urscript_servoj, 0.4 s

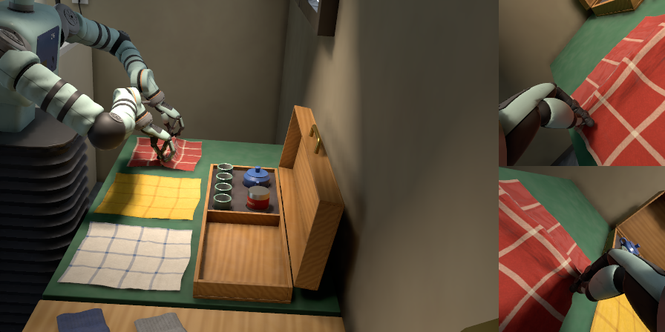R joints 63 22 -77 108 59 -117 134, 417 26 813, 0 0 -100, 100 -2 0, 0, tips 9 46 99, 17 33 102, 3 55 103. L joints 40 68 -60 128 45 -80 100, 423 229 813, 0 0 -100, -100 3 0, 0, tips 8 -45 102, 17 -32 102, 3 -54 104. Torso joints 239. Base. Camera 621 -1540 1483, 4 92 -40, 100 -1 8
servoj([1.1043, 0.3829, -1.3421, 1.8802, 1.0365, -2.0368, 2.3438]) # right
rq_move(255) # right
set_thumb([0.009, 0.046, 0.099]) # right
set_index([0.017, 0.033, 0.102]) # right
set_middle([0.003, 0.055, 0.103]) # right
servoj([0.6914, 1.1848, -1.0443, 2.2334, 0.7883, -1.3939, 1.7393]) # left
rq_move(255) # left
set_thumb([0.008, -0.045, 0.102]) # left
set_index([0.017, -0.032, 0.102]) # left
set_middle([0.003, -0.054, 0.104]) # left
set_torso([0.239])
set_base([0.000, 0.000, 0.0000])

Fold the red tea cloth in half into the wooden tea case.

servoj([1.1181, 0.3904, -1.3103, 1.9116, 1.0910, -2.0914, 2.3604]) # right
set_thumb([0.016, 0.067, 0.086]) # right
set_index([0.015, 0.018, 0.092]) # right
set_middle([0.004, 0.047, 0.101]) # right
servoj([0.7155, 1.2072, -1.0252, 2.2645, 0.8451, -1.4246, 1.7444]) # left
set_thumb([0.018, -0.075, 0.083]) # left
set_index([0.014, -0.016, 0.090]) # left
set_middle([0.004, -0.044, 0.100]) # left
